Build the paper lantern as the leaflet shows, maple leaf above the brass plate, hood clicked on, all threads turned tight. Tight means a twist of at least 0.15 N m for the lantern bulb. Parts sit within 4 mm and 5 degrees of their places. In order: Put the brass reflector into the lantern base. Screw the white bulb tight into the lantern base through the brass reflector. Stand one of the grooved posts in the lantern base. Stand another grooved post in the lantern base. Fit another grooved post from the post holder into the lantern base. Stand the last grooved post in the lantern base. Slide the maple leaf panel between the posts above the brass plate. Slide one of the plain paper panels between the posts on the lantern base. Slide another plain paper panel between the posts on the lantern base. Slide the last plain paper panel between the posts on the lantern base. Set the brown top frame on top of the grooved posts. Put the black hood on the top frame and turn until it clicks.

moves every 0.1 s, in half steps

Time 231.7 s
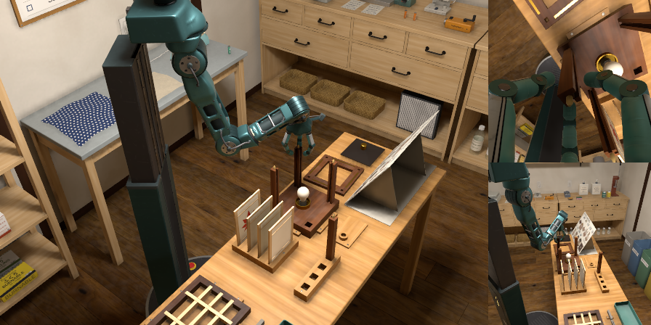C539 R537793628500600500483500401043t500470653i525515652m474515652e475764606

R511424474506520498500
R519434443507532495500
R524448409506540493500
R528462386505544496500
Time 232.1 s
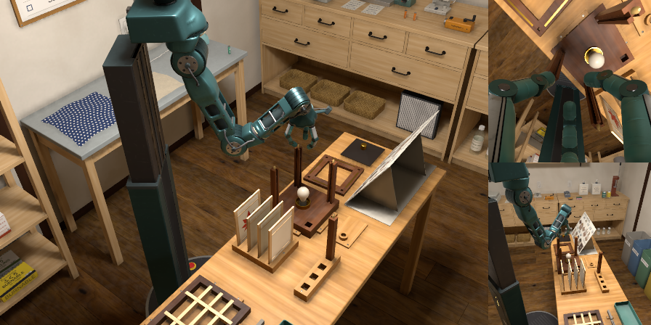C539 R541778617504600504463505407043t500470653i525515652m474515652e480762602

R529476377503542497500
R527486373500538500500
R527490373498534501500
R527494373499534503500
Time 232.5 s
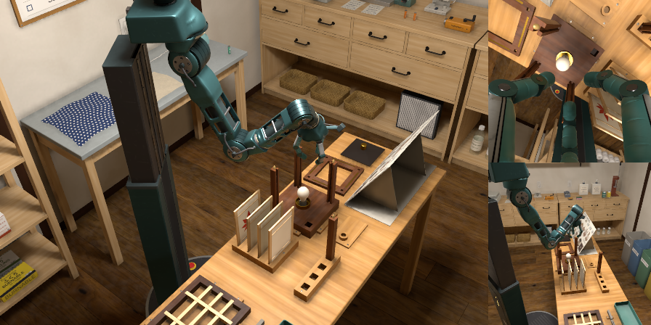C539 R547774590506600504438507422043t500470653i525515652m474515652e484759591

R525498372497534503500
R525500372497532503500
R525504372497532503500
R524510375497534503500
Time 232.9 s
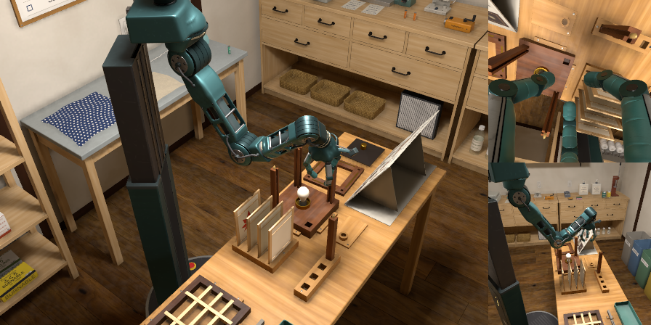C539 R553774562504600503421505439043t500470653i525515652m474515652e490754579

R522518382495534504500
R519528400496532506500
R514538426498528505500
R510540455497520503500
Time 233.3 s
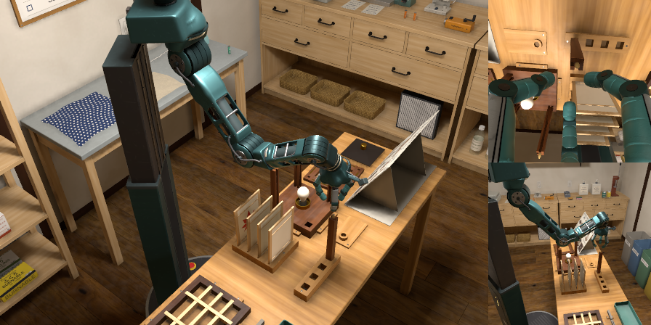C539 R556779542500600501409501458043t500470653i525515652m474515652e493748570

R505534481
R501520497497502499500
R500510504
hold
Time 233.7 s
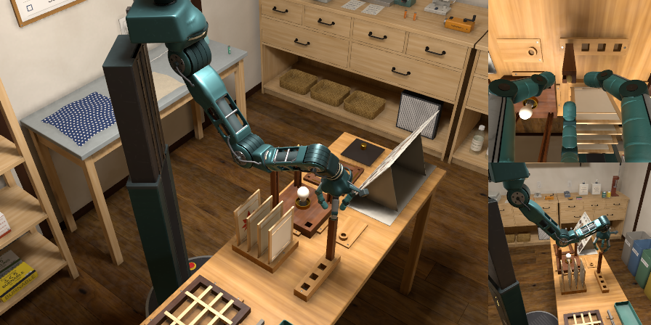C539 R557785538499600500407500464043t500470653i525515652m474515652e492749570

hold
R502500499
hold
hold
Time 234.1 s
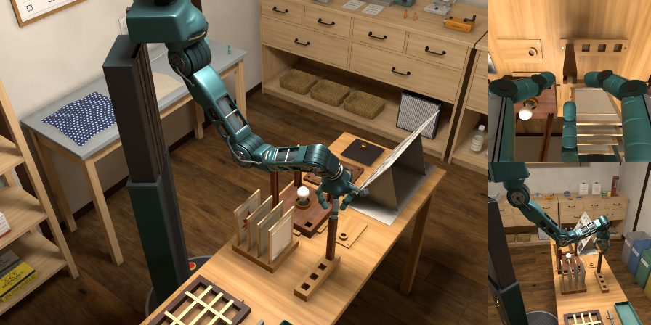C539 R557785538500600500407500464043t500470653i525515652m474515652e492749570

R500508500
R499520498
R499536498500502500500
R500550500
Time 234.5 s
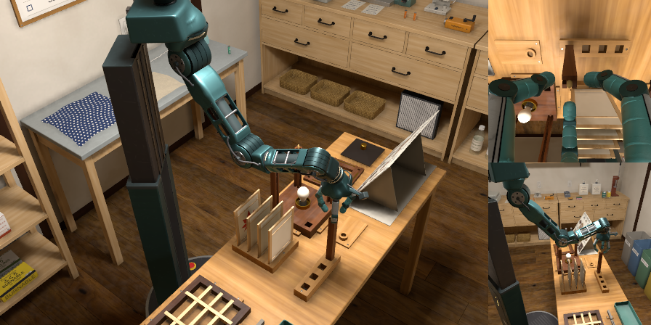C539 R557788538500600500407500464043t500470653i525515652m474515652e491749571

R500566500
R500578500
R500578500
R501570502
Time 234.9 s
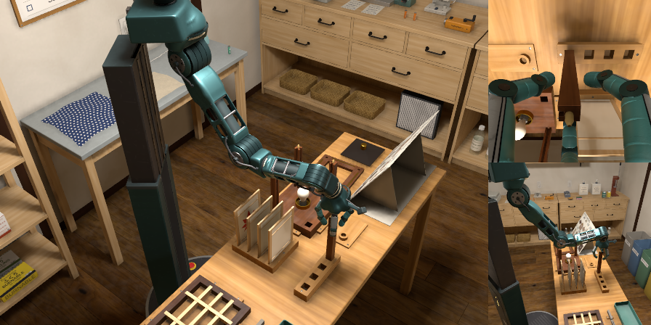C539 R557804538499600500407499464043t500470653i525515652m474515652e490751572

R501552502
R500536500
R500524500
R500516500
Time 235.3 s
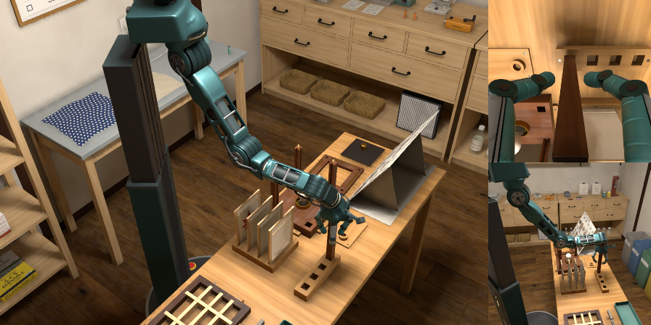C539 R557813538500600500407500464043t500470653i525515652m474515652e490751573

R500508500
hold
hold
Rt500506500i496498500m504498500
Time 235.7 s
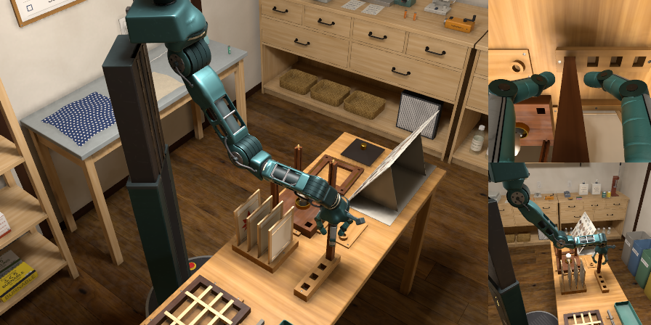C539 R557814538500600500407500464043t500470653i525515652m474515652e490751572

hold
Rt500506500i496498500m504498500
Rt500506500i496498500m504498500
Rt500505500i496498500m504498500
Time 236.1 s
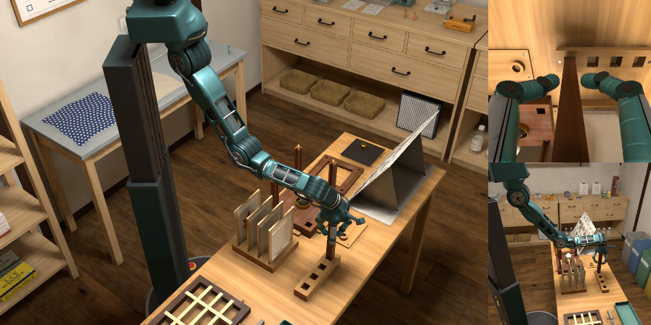C539 R557814538500600500407500464032t500477653i521512652m478513652e490751573

Rt500506500i496498500m504498500
Rt500501500i496498500m504498500
Ri499500500m504498500
R498504501m504498500
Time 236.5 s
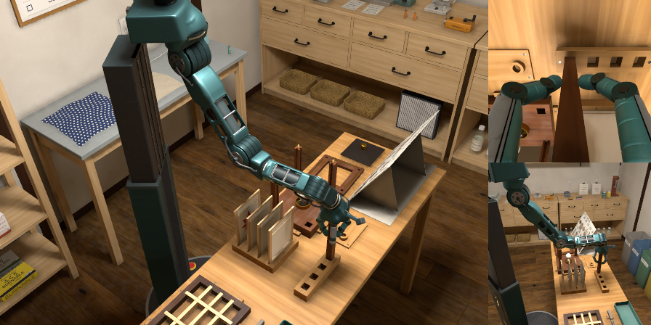C539 R558814538500600500407500464025t500480653i519511653m482510652e490751573

Rm504498500
Rt500505498i495497498m503498498
Rt500508497i491495496m506496496
Rt500511495i487492494m510494494
Rt500510496
R498488501
R500462500
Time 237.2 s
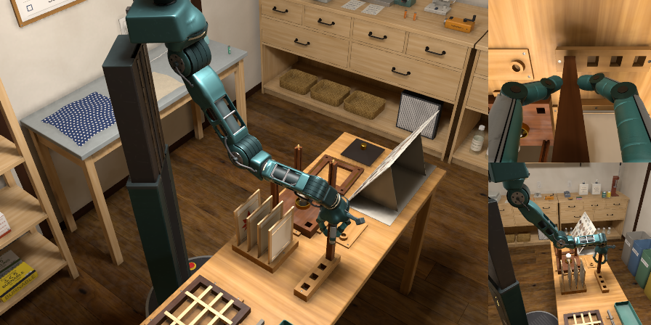C539 R557813538500600500407500464021t500481653i517510652m485509652e489751573

R496442512i489493495
R485436538
R472446571
R462460599
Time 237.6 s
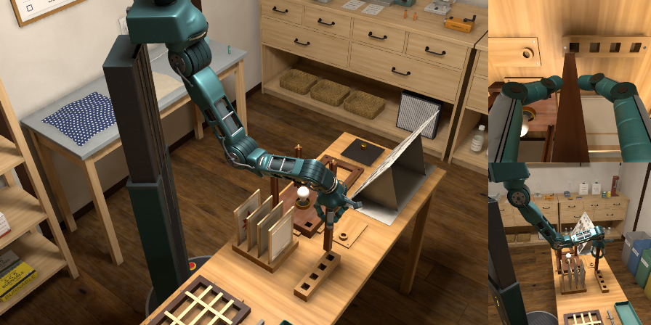C539 R555802543500600500407500465021t500481653i517510652m485509652e485756578

R455476615
R455488615
R460502602503500501500
R471516578
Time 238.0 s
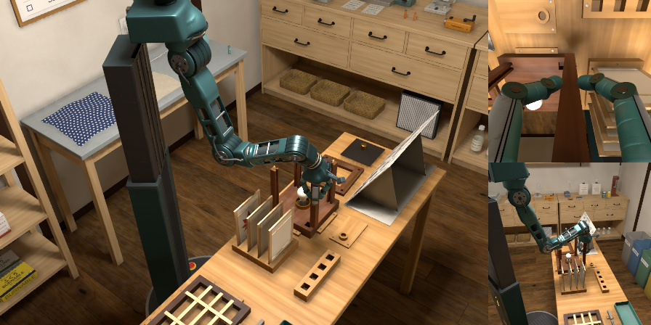C539 R545798569500600500407500465021t500481653i517510652m485509652e474763591

R480524549
R491526521
R498520505
hold
